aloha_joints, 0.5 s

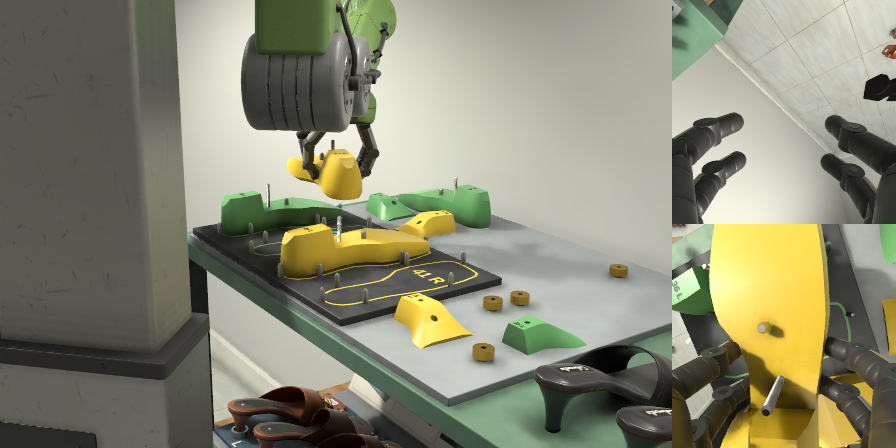R joints -3 -6 79 33 150 123 -152, 562 -120 143, 9 23 -97, 43 -89 -16, 62, tips 18 -40 146, 18 38 146, -18 35 146, -18 -33 146. L joints 8 -22 71 64 151 96 63, 595 270 153, 53 7 -85, -17 99 -2, 65, tips 18 41 147, 18 -41 146, -18 -41 146, -18 41 146. Torso joints 796. Base. Camera -793 -427 474, 93 21 -29, 22 -98 0
[0.142, -0.379, 1.232, 1.116, 2.634, 1.683, 1.091, 0.52, 0.018, 0.041, 0.147, 0.018, -0.041, 0.146, -0.018, -0.041, 0.146, -0.018, 0.041, 0.146, -0.046, -0.113, 1.381, 0.582, 2.619, 2.154, -2.659, 0.49, 0.018, -0.040, 0.146, 0.018, 0.038, 0.146, -0.018, 0.035, 0.146, -0.018, -0.033, 0.146, 0.796, 0.000, 0.000, 0.000]

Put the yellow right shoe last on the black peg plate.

[0.145, -0.377, 1.230, 1.114, 2.637, 1.682, 1.089, 0.52, 0.018, 0.041, 0.147, 0.018, -0.041, 0.146, -0.018, -0.041, 0.146, -0.018, 0.041, 0.146, -0.047, -0.114, 1.385, 0.581, 2.615, 2.159, -2.660, 0.37, 0.019, -0.001, 0.134, 0.018, -0.015, 0.122, -0.018, -0.017, 0.121, -0.018, 0.018, 0.120, 0.796, 0.002, 0.010, -0.030]
